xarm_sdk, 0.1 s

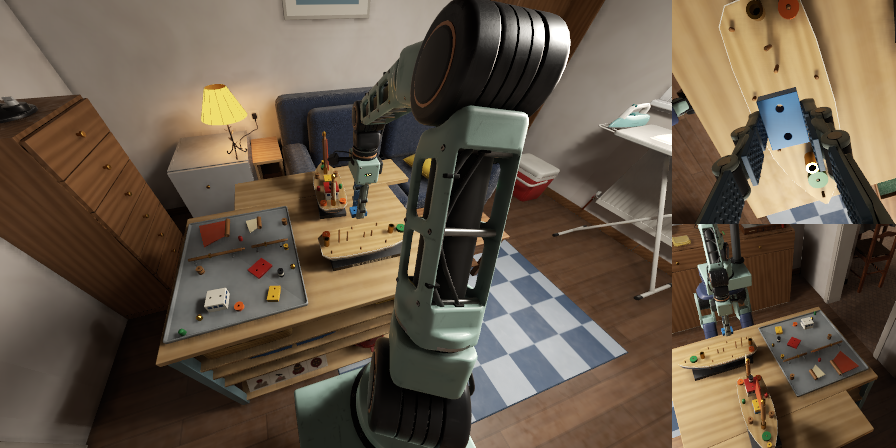R 511 -108 1052, 0 1 -100, 100 -9 0, 35. Base. Head -16 45. Camera -2 112 1533, 68 -19 -71, -27 -96 0
arm.set_servo_cartesian([510.7, -107.7, 1052.1, -179.9, -0.8, 84.9])
arm.set_gripper_position(216)
base.move(0.0, 0.0, 0.0)
head.move(-15.9, 45.0)

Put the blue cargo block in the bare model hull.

arm.set_servo_cartesian([510.6, -141.0, 1012.2, -180.3, -0.2, 87.9])
arm.set_gripper_position(3)
base.move(-0.1, 0.0, 0.0)
